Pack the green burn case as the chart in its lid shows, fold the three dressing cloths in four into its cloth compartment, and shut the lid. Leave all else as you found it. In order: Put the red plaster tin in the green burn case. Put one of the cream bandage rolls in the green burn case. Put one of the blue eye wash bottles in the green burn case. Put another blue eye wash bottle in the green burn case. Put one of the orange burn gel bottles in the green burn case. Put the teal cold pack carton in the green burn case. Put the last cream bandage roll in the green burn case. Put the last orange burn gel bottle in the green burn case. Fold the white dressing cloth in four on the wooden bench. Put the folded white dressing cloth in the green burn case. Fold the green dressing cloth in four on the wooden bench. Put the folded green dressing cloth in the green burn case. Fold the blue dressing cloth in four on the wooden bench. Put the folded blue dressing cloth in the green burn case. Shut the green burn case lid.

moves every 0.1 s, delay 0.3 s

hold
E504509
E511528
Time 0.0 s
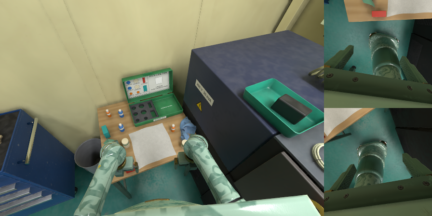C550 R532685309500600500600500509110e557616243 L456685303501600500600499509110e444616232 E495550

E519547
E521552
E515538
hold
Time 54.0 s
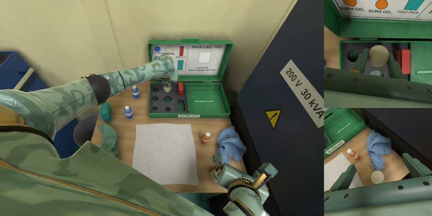C554 R562629283536567565588499452110e556611180 L508646396510588546598500479043e449582325 E529554

hold
hold
L500500500
L500502500
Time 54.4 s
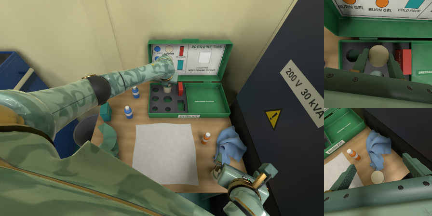C554 R562629283536567565588499452110e556611180 L508647396510588546598500479043e449582325 E529554

L500503500
L500505500500500500505
L500506500
L500507500
L500507500
L500506500
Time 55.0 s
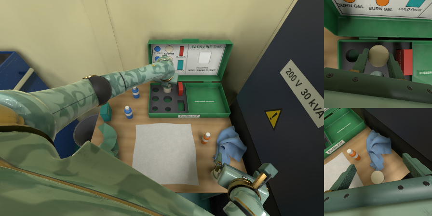C554 R562629283536567565588499452110e556611180 L508648396510588546598500479043e449582324 E529554

L500504500
L500502500
hold
hold
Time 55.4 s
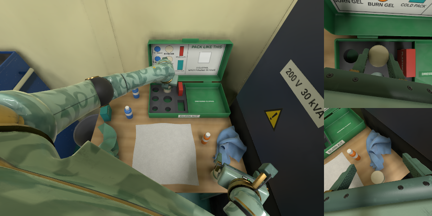C554 R562629283536567565588499452110e556611180 L508651396510588546598500479043e451583324 E529554

L500500500500500500513
hold
hold
hold
hold
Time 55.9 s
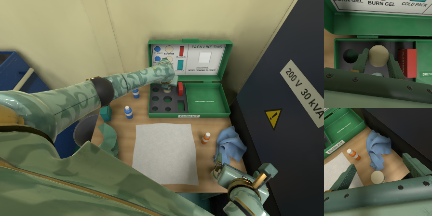C554 R562629283536567565588499452110e556611180 L508652396510588546598500479050e451583324 E529554

hold
L500497499
L500493498
L499487496e489496504
L498483495
L496479492
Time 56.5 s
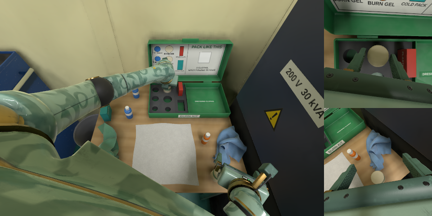C554 R562629283536567565588499452110e556611180 L508651396510588546598500479056e450583324 E529554

L493477488
L488478482
L483480477
L477483473500500500500
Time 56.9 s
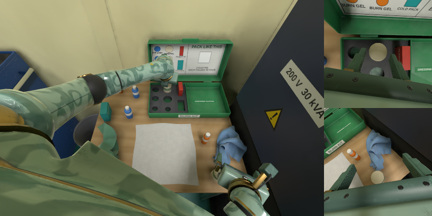C554 R562628283536567565588499452110e556611180 L507643393510588546598500479056e445581325 E529554

L473486470500500500503
L470490469
L469494469499499500500
L468498470499498501500
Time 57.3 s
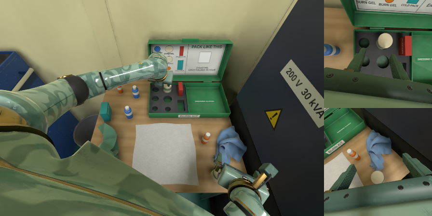C554 R562628283536567565588499452110e556611180 L499635383510588546598500478056e432581324 E529554

L466500470500498501500e463488488
L465501470500498500500
L465502470499498500503
L465502470
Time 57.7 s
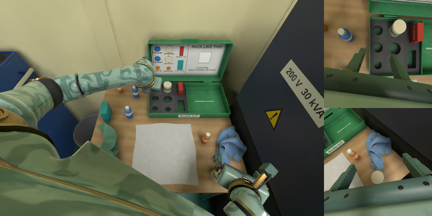C554 R562628283536567565588500452110e556611180 L484633369509588547598500480059e412578318 E529554

L466502471500499500500
L466502471500498500500
L467503472
L471506477
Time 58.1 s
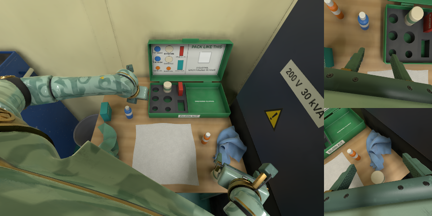C554 R562628283536567565588499452110e556611180 L472633358508588547598500482062e401572313 E529554

L477510484500499500500
L485513492
L491514499
L496512503
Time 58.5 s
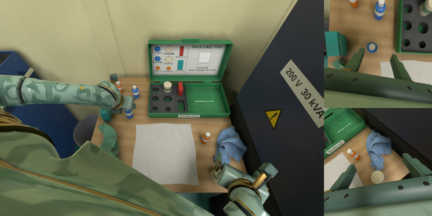C554 R562628283536567565588499452110e556611180 L458636347508588547599500484062e388561306 E529554

L499509503
L501505502
hold
hold
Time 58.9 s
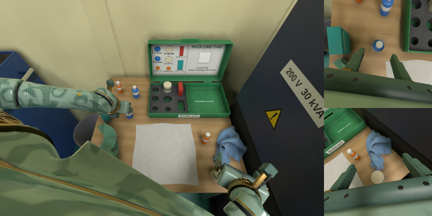C554 R562628283536567565588499452110e556611180 L456641348507588547599500485062e388562305 E529554

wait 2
L500501501500499500500
L500504503
L500508505
L501511507499500500500
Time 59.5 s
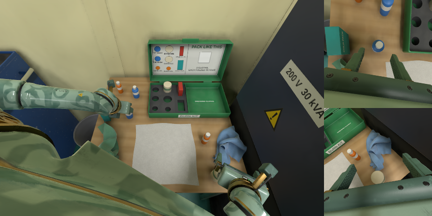C554 R562628283536567565588499452110e556611180 L456642348507588547599500485062e388563305 E529554

L501514508
L501516509
L501516509
L501513508
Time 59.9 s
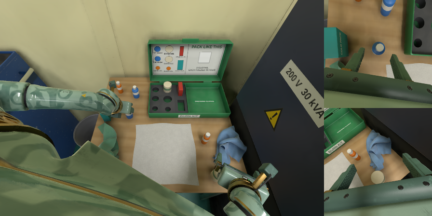C554 R562628283536567565588499452110e556611180 L456646351507588546599500486062e389565306 E529554

L501509505
L500506503500500501500
hold
hold
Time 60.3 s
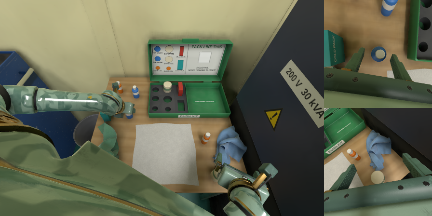C554 R562628283536567565588499452110e556611180 L457652354507588546599500486062e392570306 E529554

L500499500
hold
L500500500500500500495
L500500500
L500500500500500500495
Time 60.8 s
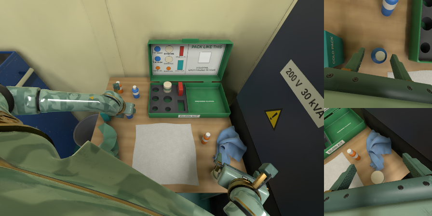C554 R562628283536567565588499452110e556611180 L457653355506589546599501486062e393571306 E529554

L500499500
L500499500500500500495
hold
L500500500500500500495
